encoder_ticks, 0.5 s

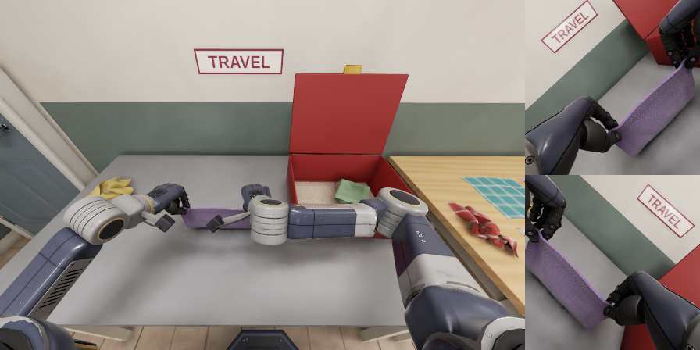R joints 15 74 -86 114 25 -92 78, 451 40 961, 25 6 -97, 94 22 26, 0, tips 16 39 126, 20 54 127, 1 50 127, -13 47 121, -28 49 109. L joints 84 58 -79 127 51 -67 19, 452 244 962, 25 -6 -97, -94 24 -26, 0, tips 17 -38 125, 22 -51 126, 8 -51 127, -12 -47 121, -28 -49 109. Torso joints 537. Base. Head 0 42. Camera 117 1 1405, 74 0 -67, 0 -100 0
2213,2889,1075,3349,2334,998,2939,0,16,39,126,20,54,127,1,50,127,-13,47,121,-28,49,109,3006,2703,1144,3488,2627,1285,2268,0,17,-38,125,22,-51,126,8,-51,127,-12,-47,121,-28,-49,109,537,0,0,2048,2048,2526

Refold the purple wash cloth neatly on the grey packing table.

2211,2845,995,3382,2263,986,3001,0,20,78,105,19,31,116,6,37,120,-13,47,121,-27,48,109,3134,2629,1019,3528,2571,1330,2210,0,19,-76,106,19,-28,115,5,-38,120,-12,-47,121,-27,-49,109,537,0,0,2048,2049,2526
